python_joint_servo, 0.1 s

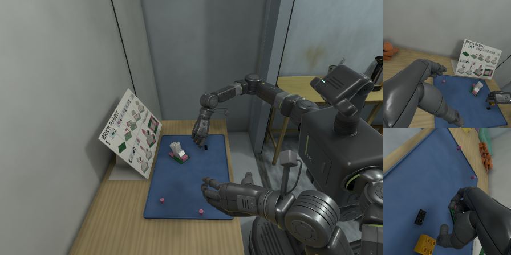R joints 104 69 -91 101 108 -56 -56, 532 -286 53, 28 -9 -96, 21 98 -3, 20, tips 17 22 107, 17 72 107, 6 43 75, -10 40 67, -21 39 60. L joints 87 54 -28 109 93 -77 75, 500 166 336, 0 -84 -54, -100 -3 4, 96, tips 15 12 123, 21 -106 124, 4 -106 125, -13 -107 122, -28 -104 102. Torso joints 164. Camera 597 504 789, -3 -78 -62, -99 8 -6
right.servo_j([1.818, 1.197, -1.591, 1.770, 1.893, -0.980, -0.977])
right.gripper.move(0.020)
right.move_thumb(0.017, 0.022, 0.107)
right.move_index(0.017, 0.072, 0.107)
right.move_middle(0.006, 0.043, 0.075)
right.move_ring(-0.010, 0.040, 0.067)
right.move_little(-0.021, 0.039, 0.060)
left.servo_j([1.514, 0.934, -0.495, 1.896, 1.617, -1.343, 1.316])
left.gripper.move(0.096)
left.move_thumb(0.015, 0.012, 0.123)
left.move_index(0.021, -0.106, 0.124)
left.move_middle(0.004, -0.106, 0.125)
left.move_ring(-0.013, -0.107, 0.122)
left.move_little(-0.028, -0.104, 0.102)
torso.move(0.164)

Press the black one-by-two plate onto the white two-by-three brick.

right.servo_j([1.768, 1.220, -1.571, 1.744, 2.012, -1.038, -1.152])
left.servo_j([1.513, 0.934, -0.495, 1.896, 1.616, -1.342, 1.316])
